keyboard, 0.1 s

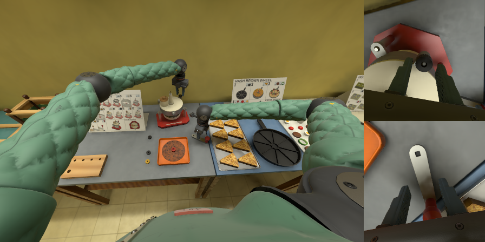R 124 679 486, 0 100 0, 52 0 86, 45. L -13 551 778, 0 100 0, 92 0 -40, 36. Base. Head -14 47. Camera 738, 0 74 67, 100 0 0

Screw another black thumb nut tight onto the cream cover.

L> a3 r15 s6 q2 z4
